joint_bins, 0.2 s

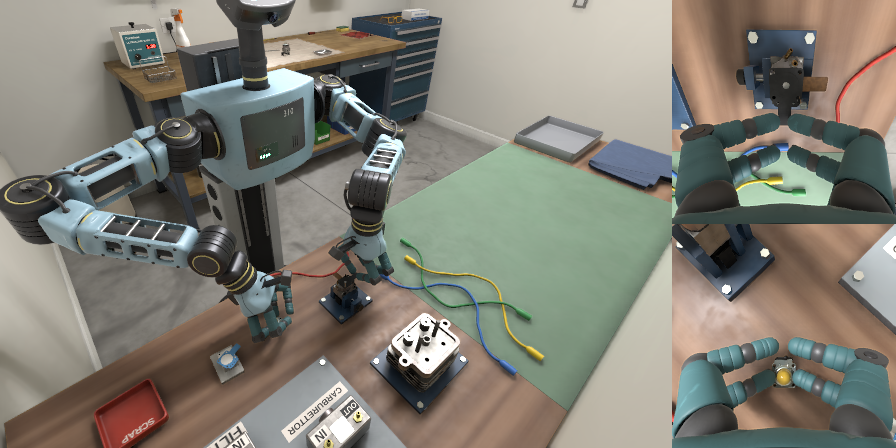R joints 68 87 -79 126 -97 52 -90, 448 -268 860, 38 32 -87, 64 -77 0, 7, tips 19 -12 109, 19 11 109, -19 16 109, -19 -16 109. L joints 81 -9 -73 58 -108 101 -122, 497 -89 902, 0 0 -100, -100 9 0, 6, tips 19 11 109, 19 -11 109, -19 -11 109, -19 11 109. Torso joints 621. Base. Camera 804 -509 1460, -53 57 -63, 72 69 2

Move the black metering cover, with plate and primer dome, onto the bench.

128 128 128 128 128 128 128 52 128 126 128 128 129 128 128 129 128 128 127 128 128 128 128 128 128 128 128 8 128 126 128 128 130 128 128 130 128 128 126 128 128 128 128 128
